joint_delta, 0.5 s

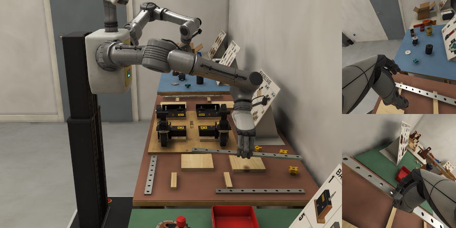R joints 79 76 -95 73 -109 82 -73, 614 -583 948, -5 2 -100, -1 -100 -2, 20, tips 16 33 134, 24 69 135, 6 69 135, -11 68 131. L joints 100 99 -102 119 -95 102 -10, 428 480 1072, 28 4 -96, 62 -77 14, 82, tips 11 -2 134, 25 -100 135, 7 -100 135, -12 -100 131. Torso joints 737. Base. Camera 393 -1780 1508, -3 94 -33, 100 3 -2

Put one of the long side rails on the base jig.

R619553516582517593435485t500525491i498487496m500494497r500495498 L499500499500499498500501t500500500i500500500m500499500r500500500 T501 B500500500
